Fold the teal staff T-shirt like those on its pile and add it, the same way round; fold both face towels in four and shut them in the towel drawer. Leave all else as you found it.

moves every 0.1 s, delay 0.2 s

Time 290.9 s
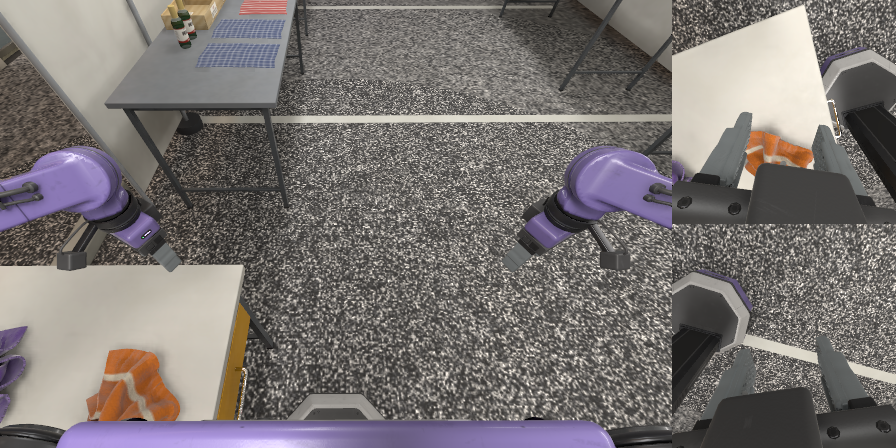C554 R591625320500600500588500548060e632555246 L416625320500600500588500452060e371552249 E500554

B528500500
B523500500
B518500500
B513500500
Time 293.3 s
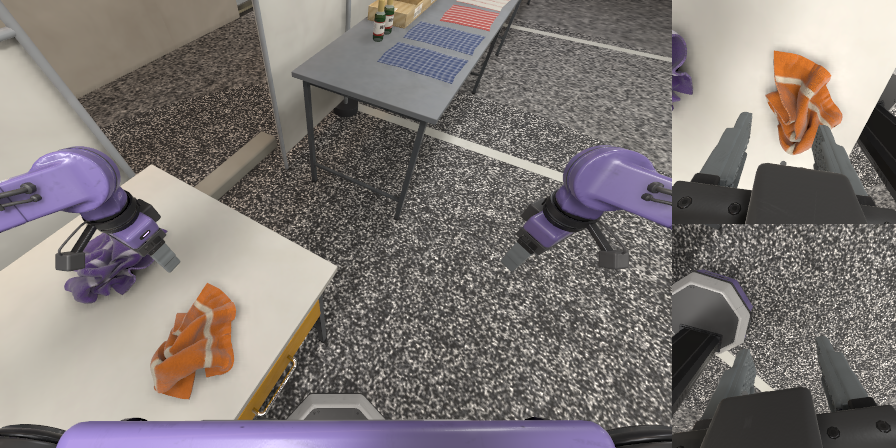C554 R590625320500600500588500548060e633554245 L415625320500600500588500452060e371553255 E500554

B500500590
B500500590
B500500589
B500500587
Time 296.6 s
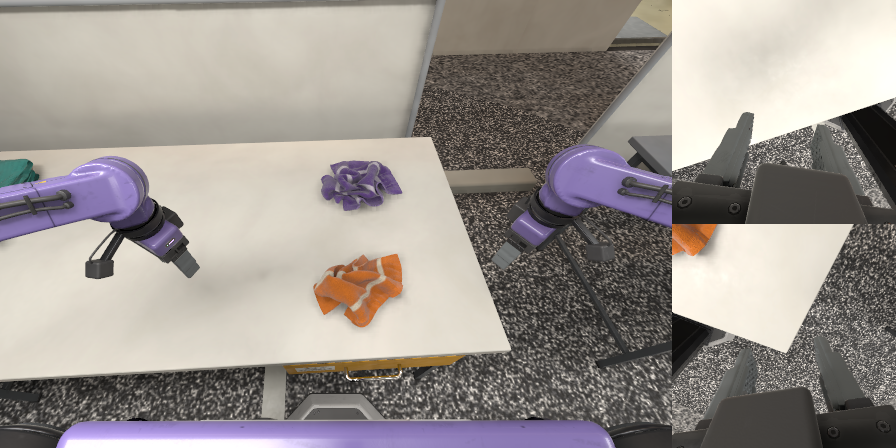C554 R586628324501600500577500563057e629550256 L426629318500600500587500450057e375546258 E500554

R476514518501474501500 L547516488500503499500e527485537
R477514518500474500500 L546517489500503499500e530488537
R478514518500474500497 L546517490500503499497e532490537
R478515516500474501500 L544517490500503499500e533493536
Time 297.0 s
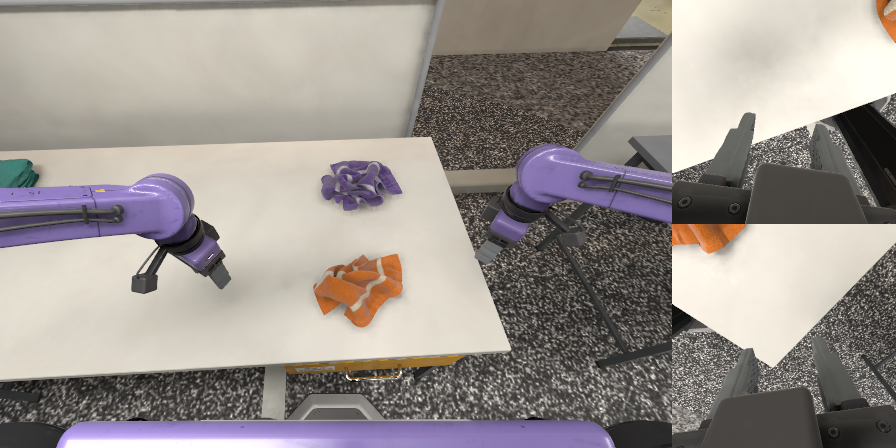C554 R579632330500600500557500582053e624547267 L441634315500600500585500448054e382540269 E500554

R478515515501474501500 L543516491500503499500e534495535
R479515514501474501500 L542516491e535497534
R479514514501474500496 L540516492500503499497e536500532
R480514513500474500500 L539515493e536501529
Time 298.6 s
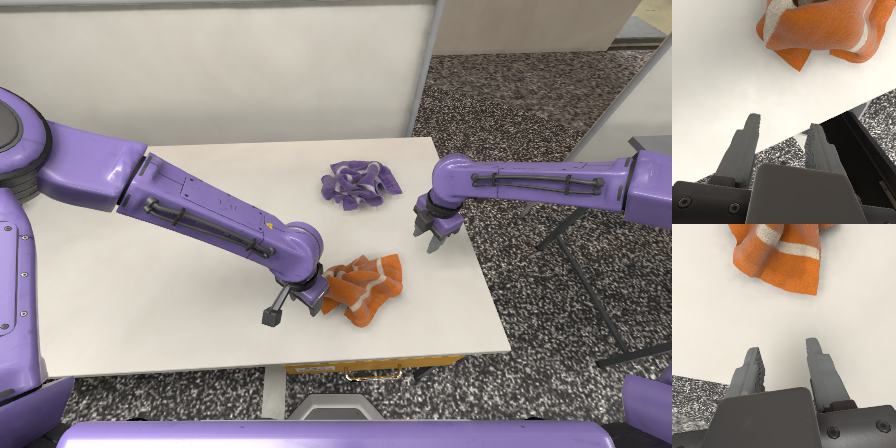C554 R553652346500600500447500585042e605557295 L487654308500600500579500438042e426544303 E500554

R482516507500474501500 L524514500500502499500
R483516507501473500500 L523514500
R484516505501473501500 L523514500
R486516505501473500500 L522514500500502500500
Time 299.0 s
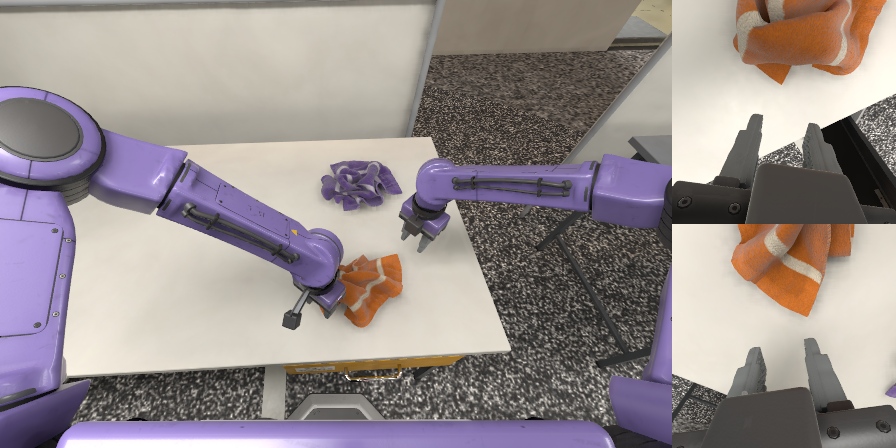C554 R548656348500600499428501569039e601560298 L493658308500600500578500437041e432547305 E500554

R487516504500474500497e490517508 L521514500500502500497
R489516503500474500500 L519514500
R490516502500474500500 L518514500e516515504
R492516501500473500500 L517513501500501500500e516514503
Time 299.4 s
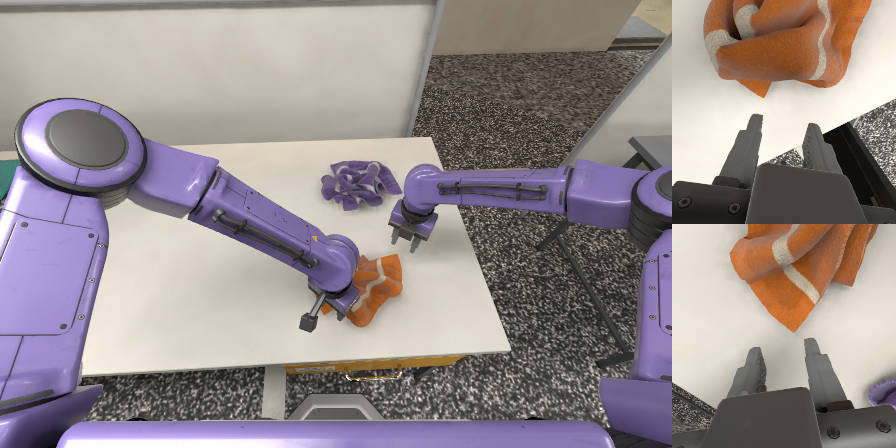C554 R544661350500600500411500546036e598564301 L500663308500600500576500436041e439550307 E500554

R493516500500473500500 L516513500500502500500e514515503
R494516500500473500500 L515513500e514514502
R495515500500474500500 L514513500
R496511500500481501500 L510510500501501499497
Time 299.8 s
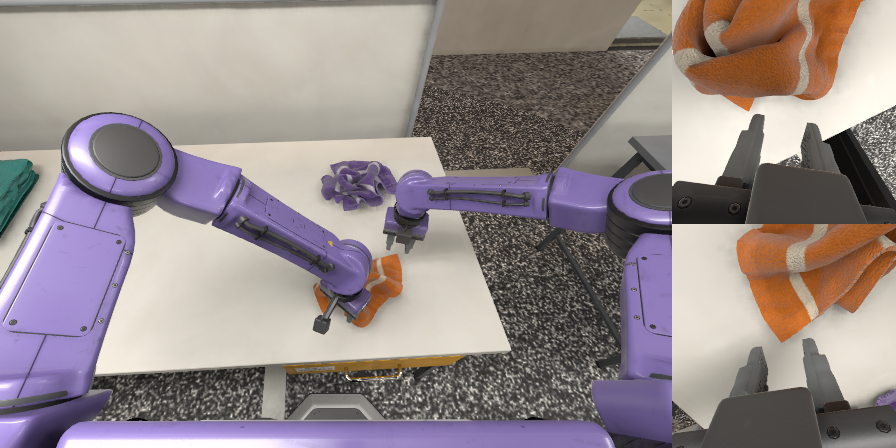C554 R541667350500600500401501515036e595570303 L506667308500600499575500434038e445556308 E500554

R498506500 L505506500501501499497
hold
R500501499 L500500500500500500500
hold
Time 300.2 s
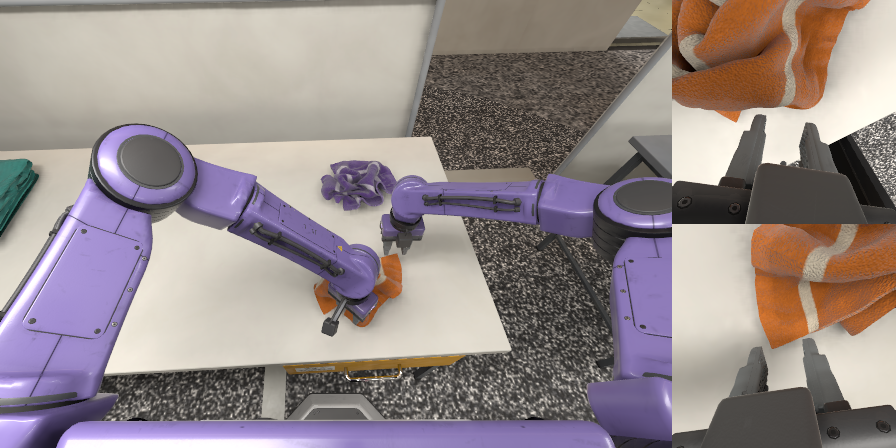C554 R540670350500600500400500496036e594573303 L509670308500600500575500433035e447558308 E500554

hold
hold
hold
hold
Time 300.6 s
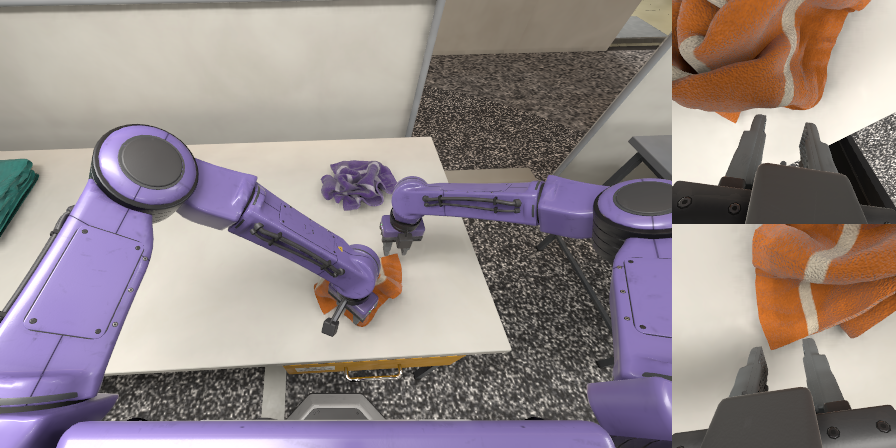C554 R540670350500600500400500495036e595573303 L509670308500600500575500433035e448558308 E500554

hold
R500506500 L500507500
R500514499 L501514501500499500500
R500522498 L501523501500498500500
R499527498500500500497 L502527501500497500497e508520502
R499528498 L502527501500497500500
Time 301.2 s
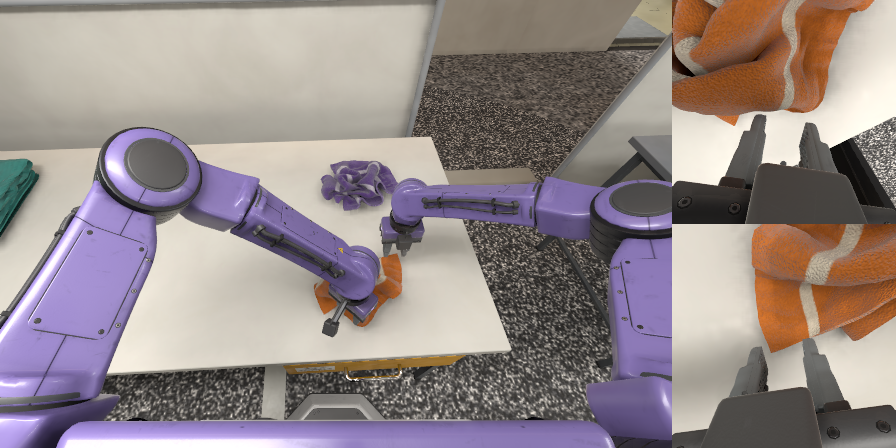C554 R540672350500600500400500495036e594573303 L509672309500600500575500434035e448559309 E500554

R499525499 L501525500500497500500
R500517499 L501517500
hold
hold
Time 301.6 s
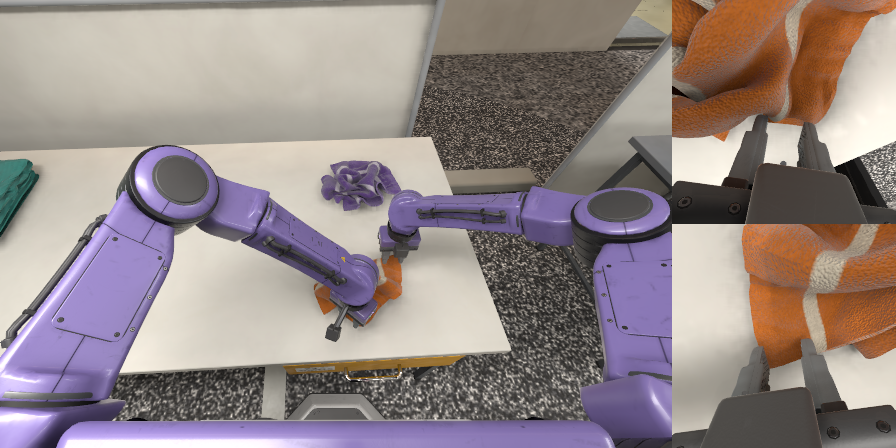C554 R539681349500600499400500495033e592578304 L510681309500600500577500436032e451565309 E500554

hold
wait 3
R500503500 L500502500
R500505500 L500505500
R500507500 L500507500
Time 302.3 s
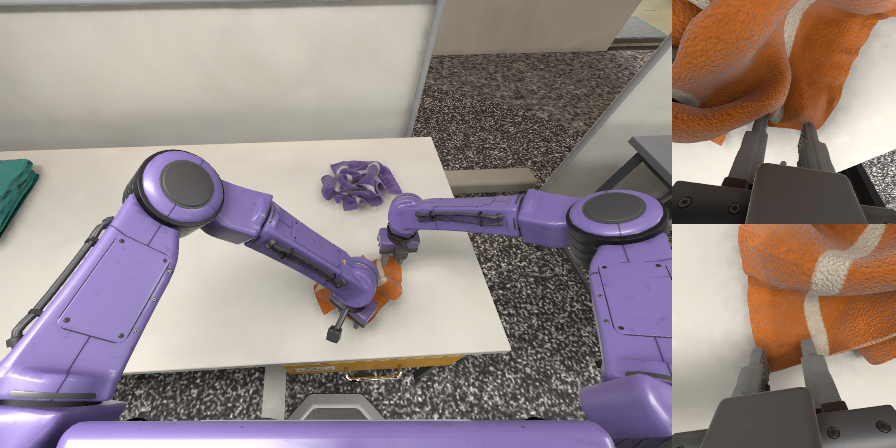C554 R540682349500600500400500495033e591579304 L510682309500600500577500437032e452567309 E500554

R500507500e500507499 L500508500
R500506500
hold
L499505500
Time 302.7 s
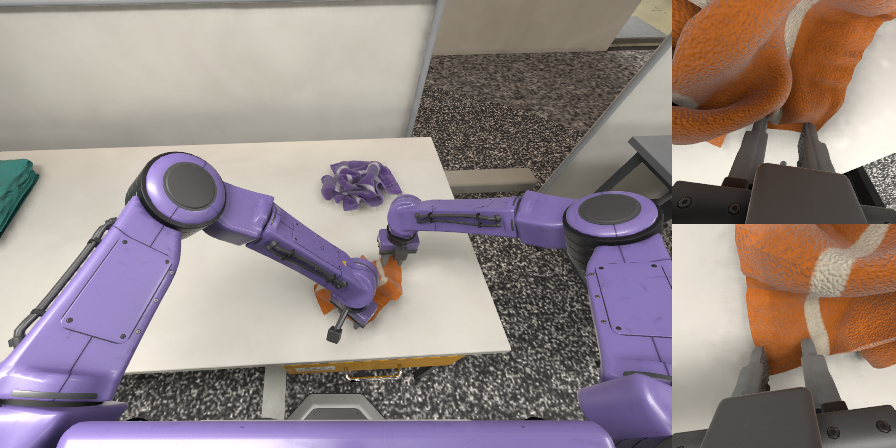C554 R540684349500600500400500495033e591580304 L510684309500600500577500437032e452568309 E500554

hold
hold
R499502500500500499496 L499498499
R498502500500500499490 L499492498
R497502500 L498489498
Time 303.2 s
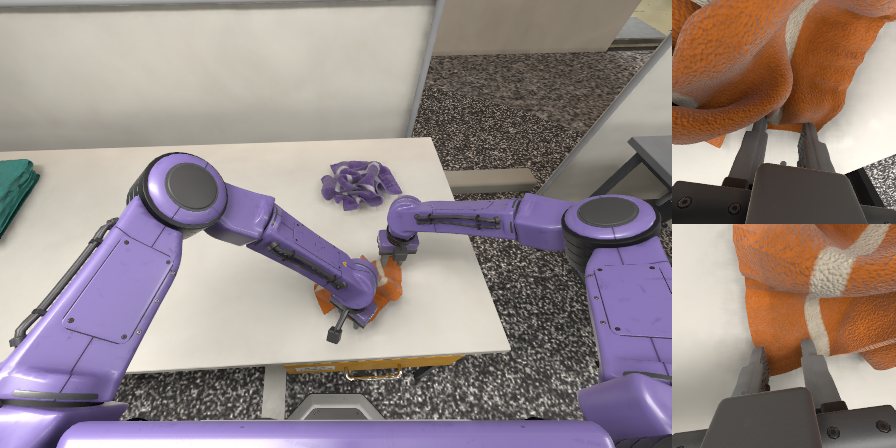C554 R540684350500600500400500495033e591581305 L510684309500600501577501437032e453568310 E500554

R497502500500500500497 L497488498499500500491e492493501
R496502500 L493492499
R496502500500500500496 L488496500500500500486
R496503500 L484500501
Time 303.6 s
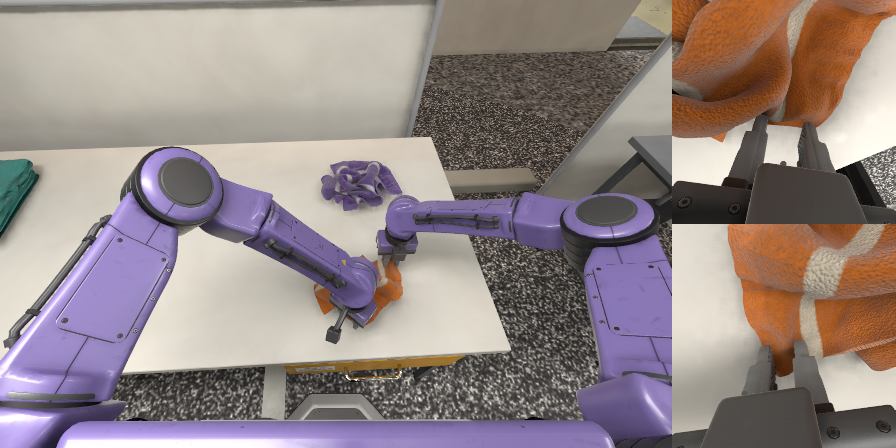C554 R539684349500600500400500495021e590581304 L510681308500600500577500437030e452565309 E500554

R496503500500500500495 L482501501500500500493
R496502499 L487503502
R496502499500500500494 L493506501500500500491
R495502499500500500494 L498508502
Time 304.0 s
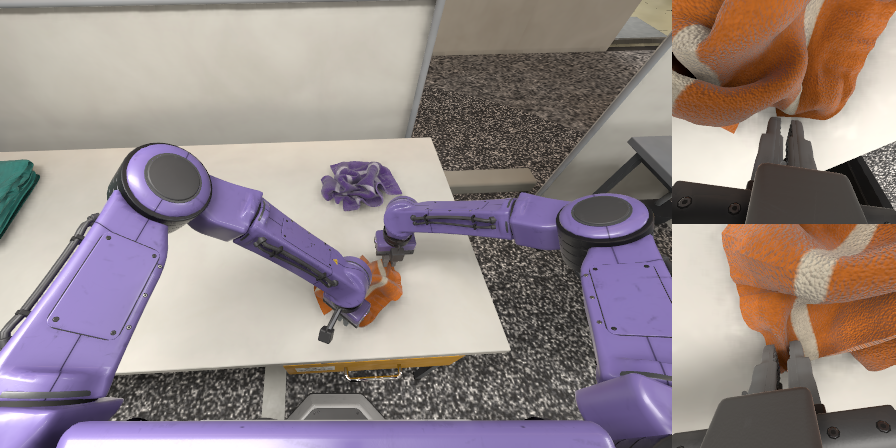C554 R538685350500600500400500495012e590581305 L506681309500600500577500437008e448565310 E500554

R494503500 L500509502
L502507504
L503506505
hold
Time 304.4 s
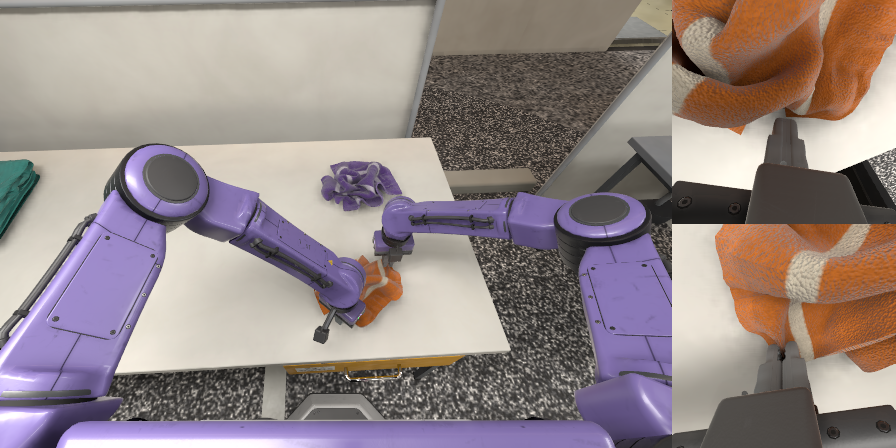C554 R536685349500600500400500495005e589581305 L504683309500600500577500437000e448565310 E500554

L503502503
hold
L501500501
hold
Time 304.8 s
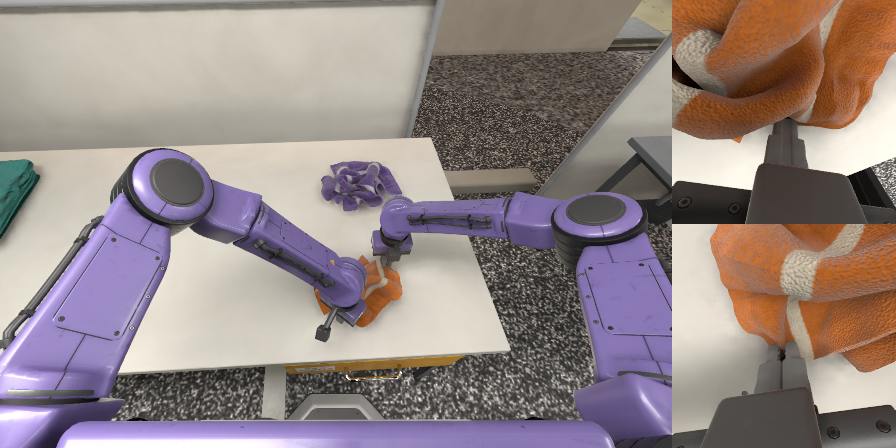C554 R536685349500600500400500495005e588581305 L505684310500600500577500437000e448567310 E500554

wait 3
L500500501
hold
hold
L500503501
L500505501
hold
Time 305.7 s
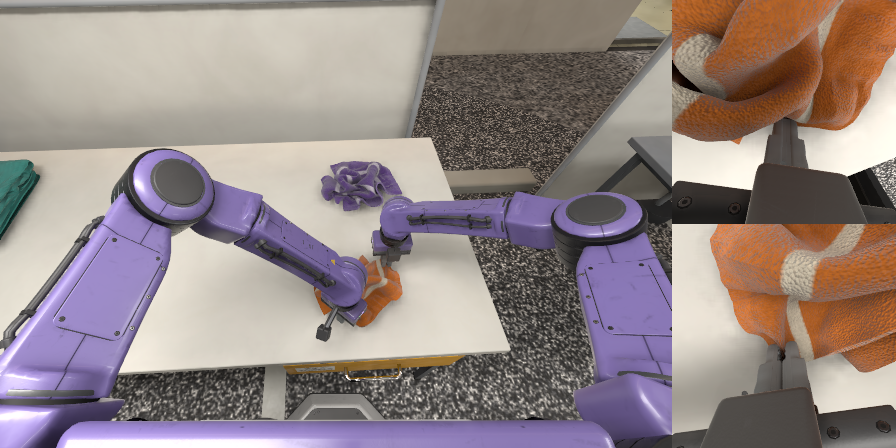C554 R536685349500600500400500495005e588581306 L505684310500600500577500437000e449567310 E500554

hold
hold
R505494500500506500500
R511486501500512500500
R516479502500517500500
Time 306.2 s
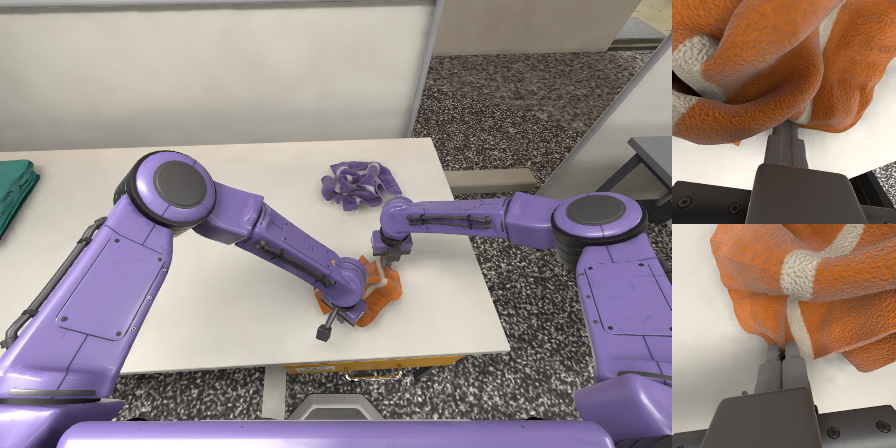C554 R536685350500600500400500495005e588581306 L505685311500600500577500437000e449568310 E500554

R519476502500520500500e519484493 L500502500
R519476502500520500500
R520479501500521500500
R520484502500520500500
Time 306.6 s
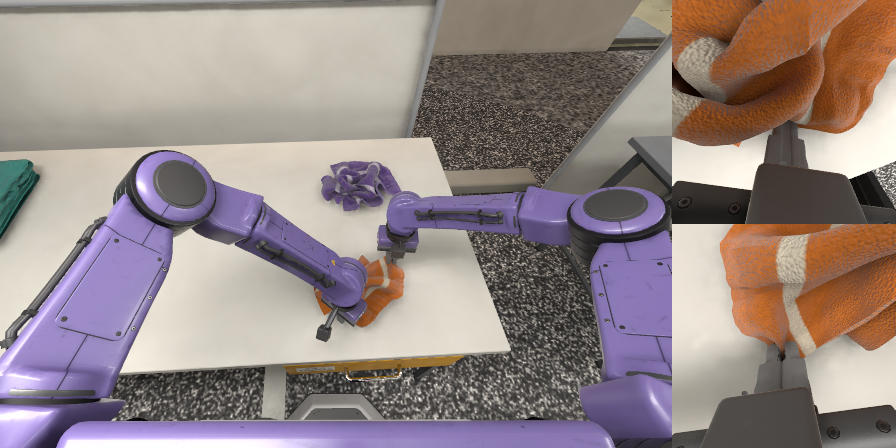C554 R540680350500600500400500510005e592577304 L505685310500600500577500437000e449567310 E500554

R521489501499521500500
R521494500499521500500
R523497498499522500500
R524499495500522500500
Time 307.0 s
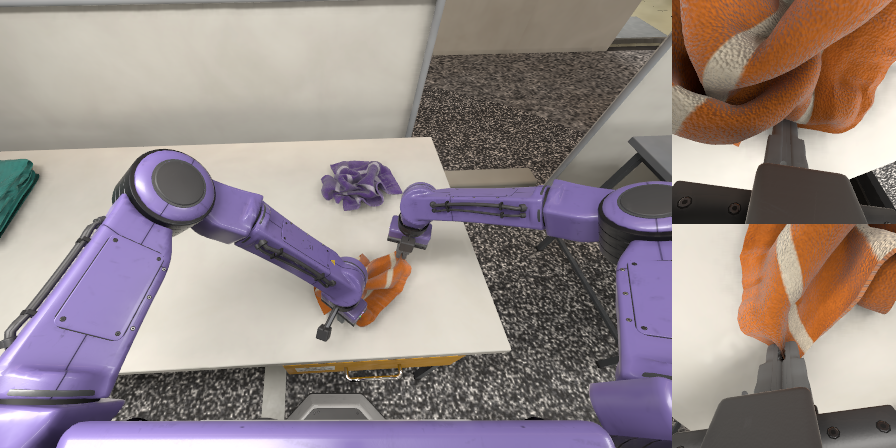C554 R547673350500600500406500534005e598572301 L505685310500600500577500437000e449567310 E500554

R525499492500522500500e519497488
R525500489500522500500e519495487
R526500486500522500500e521495485
R525500485500522500500e520495485
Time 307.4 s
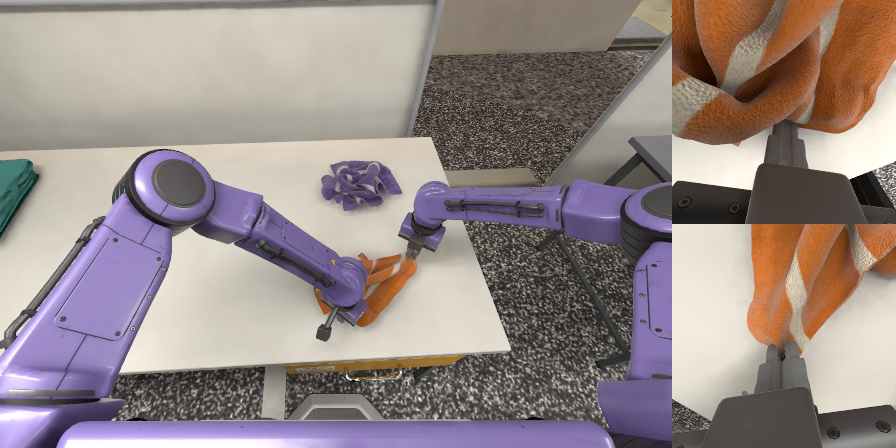C554 R553673349500600500415500553005e601570299 L505685310500600500577500437000e449567310 E500554

R524500483500522500500
R522501482500522500500
R520501482500522500500
R518501482499522500500
